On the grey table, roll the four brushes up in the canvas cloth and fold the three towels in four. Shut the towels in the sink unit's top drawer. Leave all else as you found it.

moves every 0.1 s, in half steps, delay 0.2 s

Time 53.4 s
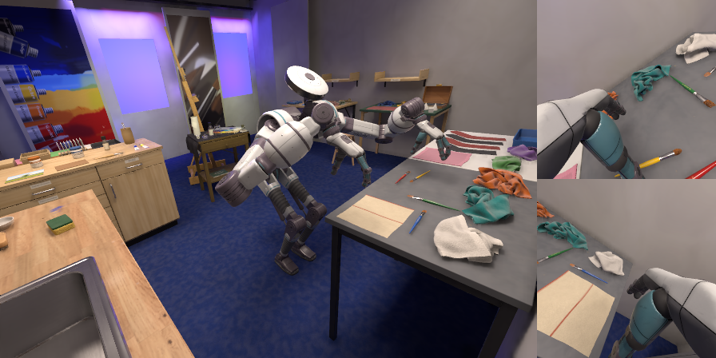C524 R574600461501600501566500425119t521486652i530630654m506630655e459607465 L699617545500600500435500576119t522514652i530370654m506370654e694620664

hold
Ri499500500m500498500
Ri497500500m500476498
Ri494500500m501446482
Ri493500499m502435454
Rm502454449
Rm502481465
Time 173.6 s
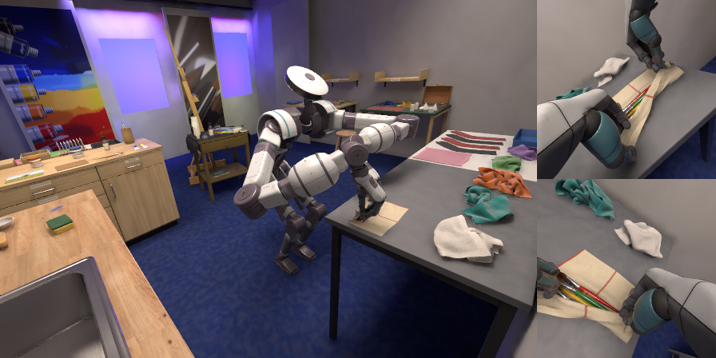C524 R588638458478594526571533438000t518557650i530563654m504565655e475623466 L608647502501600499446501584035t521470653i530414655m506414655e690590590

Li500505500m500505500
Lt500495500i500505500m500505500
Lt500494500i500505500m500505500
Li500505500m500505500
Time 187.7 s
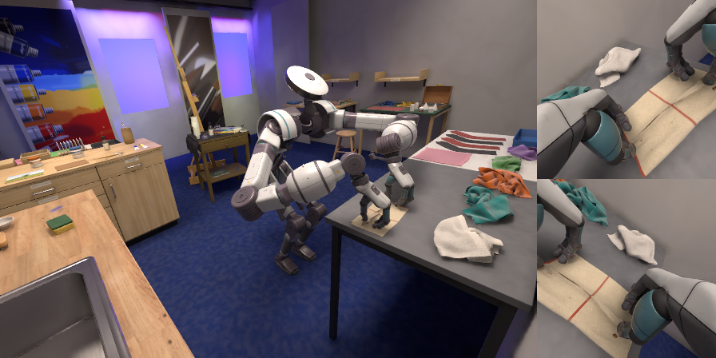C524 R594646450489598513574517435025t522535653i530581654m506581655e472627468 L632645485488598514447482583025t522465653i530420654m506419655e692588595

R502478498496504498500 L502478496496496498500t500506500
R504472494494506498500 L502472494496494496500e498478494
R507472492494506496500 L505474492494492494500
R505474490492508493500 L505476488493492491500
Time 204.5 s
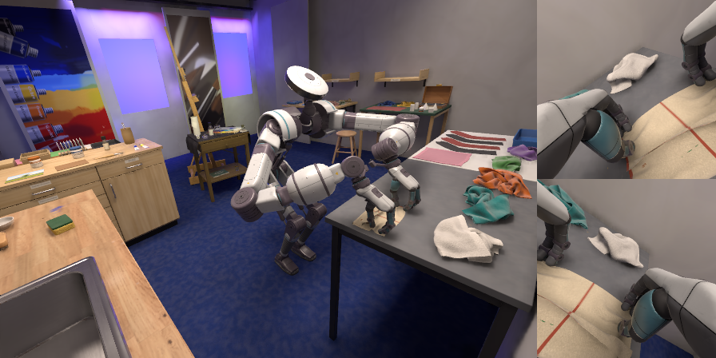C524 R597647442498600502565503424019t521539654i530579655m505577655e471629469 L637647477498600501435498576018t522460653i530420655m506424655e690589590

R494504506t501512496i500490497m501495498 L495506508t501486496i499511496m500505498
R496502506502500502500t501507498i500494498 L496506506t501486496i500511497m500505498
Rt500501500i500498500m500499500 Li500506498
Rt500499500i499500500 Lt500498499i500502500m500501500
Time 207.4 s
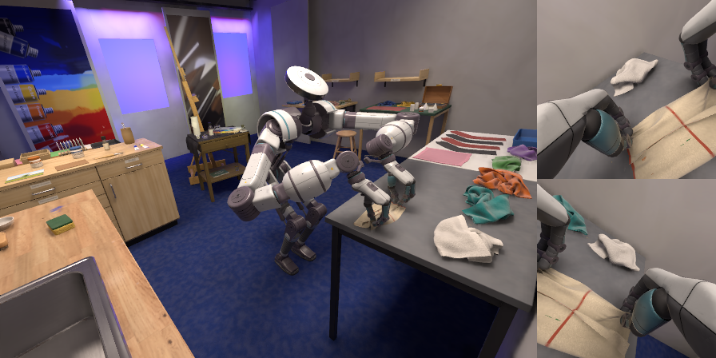C524 R595642445502600498565497424000t521551652i530568654m506565653e467628470 L634642480502600498435503576000t521449653i530431654m506434654e690586591

R498492504 Lt502490497i500506497m500503499
Lt502489497i500506497
Lt501495499i500503499m500501500
Lt501498500i500502500m501500500
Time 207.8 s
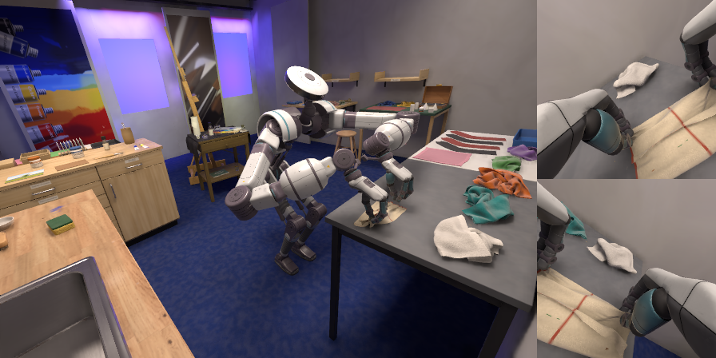C524 R594640446505600495565493424000t522551652i530568654m506565653e465627470 L633639481504600495435507576000t521448653i530434654m506437654e691585591

Lt501499500
Li500502499
Lt500498499
R500500500 Lm499500500
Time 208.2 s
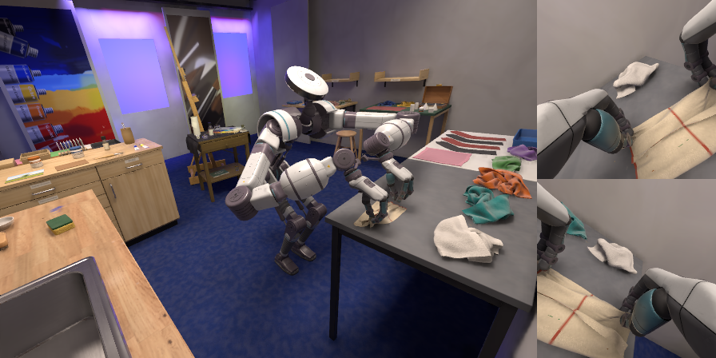C524 R594640446505600495565493424000t522551652i530568654m506565653e465627470 L634640481504600495435506576000t521448653i530433655m506436654e691585591

Lt500497499
Li500503499
hold
hold
hold
Li499502499
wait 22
R502500498
R502502496502500502500 L502500498t501503500i500498500m500496500
R505506492 L504502494502500502500t500511500i501492500m500490500
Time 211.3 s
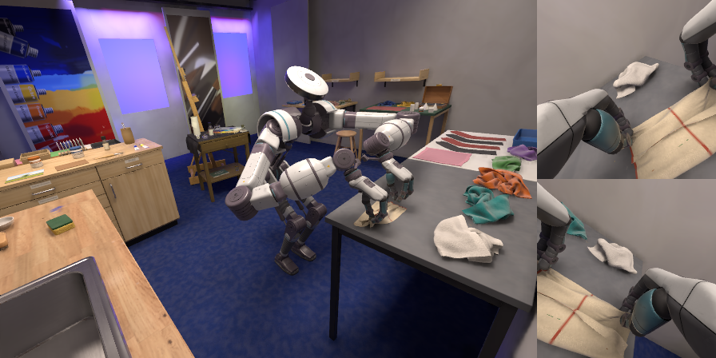C524 R594640446505600495565493424000t522551652i530568654m506565653e465627470 L634640481504600495435506576000t521448653i530433654m505436654e691585591

R507508490504500504500 L505502492504500502500t501514500i500490500m500487500
R509510489506500504500 L505502492504500504500t500511500m500490500
R509512489506500504500 L507502492504500504500
R509516491506500504500 L507504492504500504500
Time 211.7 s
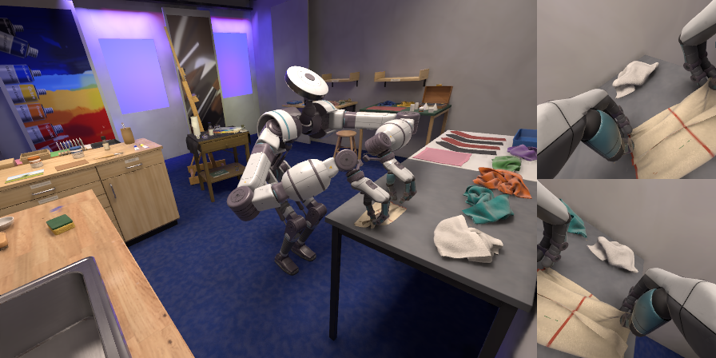C524 R595641445502600497565496424000t522551652i530568654m506565653e467627470 L634640480503600497435504576014t521459653i530424654m505425654e690585591

R509518491 L507502490504500502500
R507518490502500502500 L507502490504500502500
R505516492 L505502492504500502500
R504512494 L502502494502500502500
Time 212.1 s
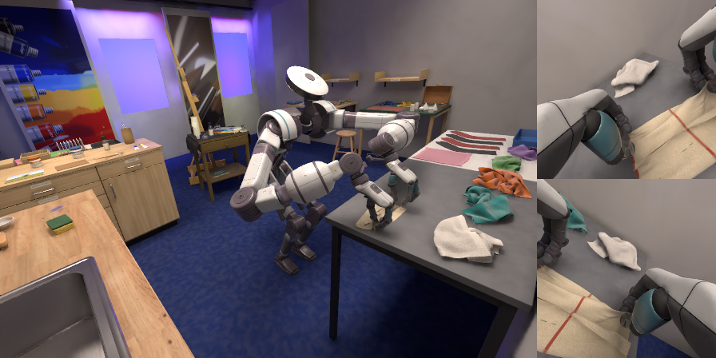C524 R597644443500600501565501424000t522551652i530568654m506565653e470628469 L636641478501600500435500576019t521462653i530422654m505422654e690585590

R502508498 L502500496500500502500
hold
R500500500 L500500500
hold
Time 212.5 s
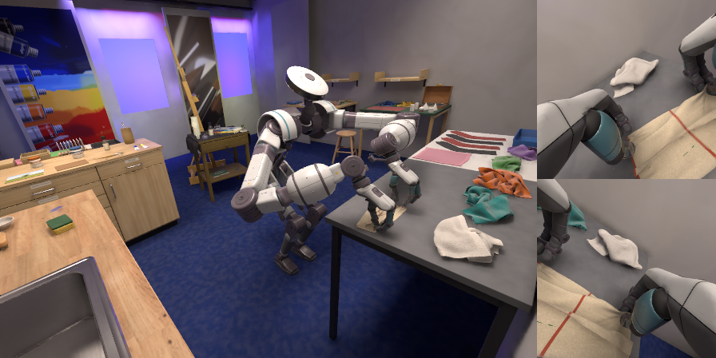C524 R598647442499600501565501424000t522551652i530568654m506565653e471629469 L636641477499600501435498576019t521462653i530422654m505422654e690586589

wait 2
Rt501506497i499494497m500502500
Rt500495500i499503499m500509501
Rt500488501i500510500m500513501
Rt500486502i500511501m500510502
Rt500491501i500507501
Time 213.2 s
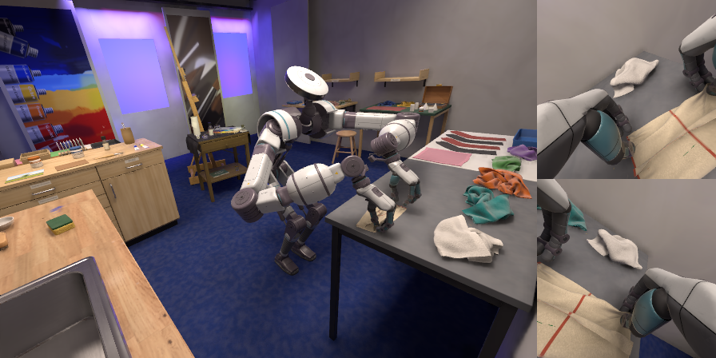C524 R598647442499600501565501424000t521550651i530568654m506568653e471630469 L636641477499600501435499576019t521462653i530422654m505422654e690586590

hold
Rm500501500
hold
R502498498
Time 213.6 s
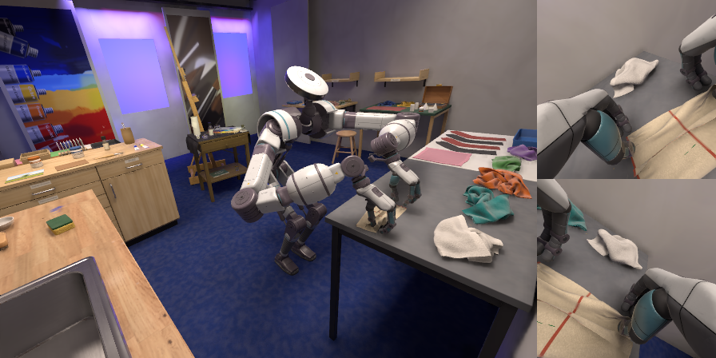C524 R598647442499600501565501424020t522538653i530578655m506578655e471630469 L636641477499600501435499576019t521462653i530422654m505422654e690586590

hold
R502498498
hold
hold
hold
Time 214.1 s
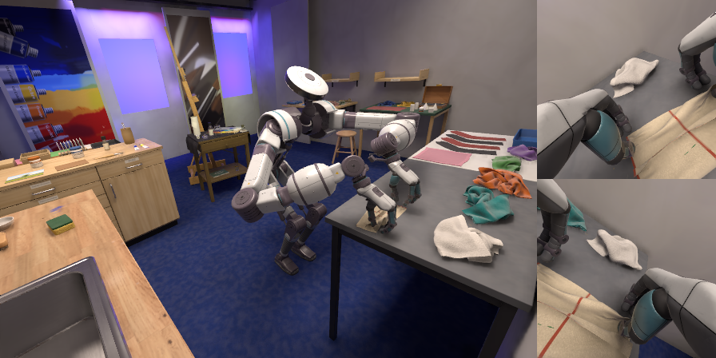C524 R598646441499600501565501424020t522538653i530578655m506578655e472629469 L636641477499600501435499576019t521462653i530422654m505422654e690586590

R500496500
R500492498
R502484498
R502480498
R502478498
R502480496
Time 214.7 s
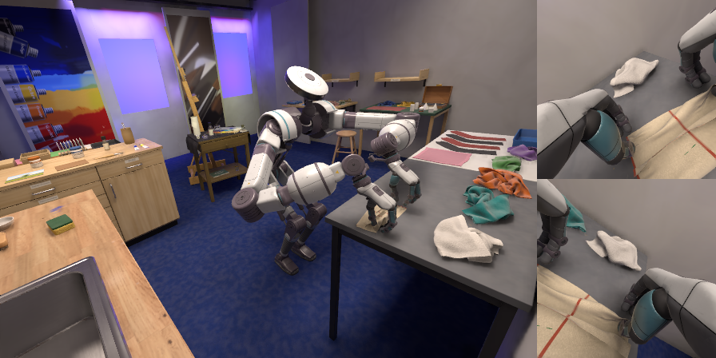C524 R598644441499600501565501424020t522538653i530578655m506578655e473629469 L636641477499600501435499576019t521462653i530422654m505422654e690586590

R502484498502500502500
R502488498
R500494500500500500500
R500498500
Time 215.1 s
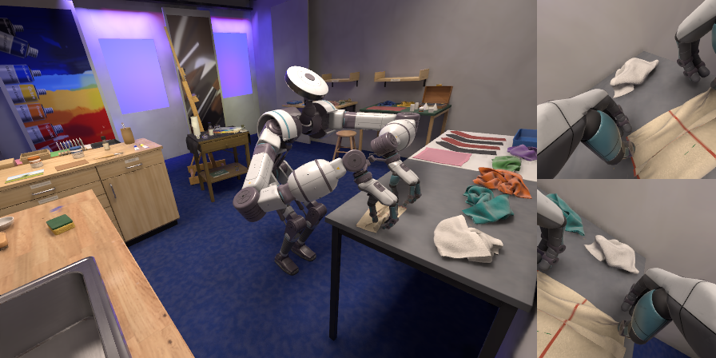C524 R599640441499600502565502424020t522538653i530578655m506578655e475627468 L636641477499600501435499576019t521462653i530422654m505422654e690586590

hold
hold
R498502502t500501501i500498500m500498500
R496504504t499500500i500499500m500499500
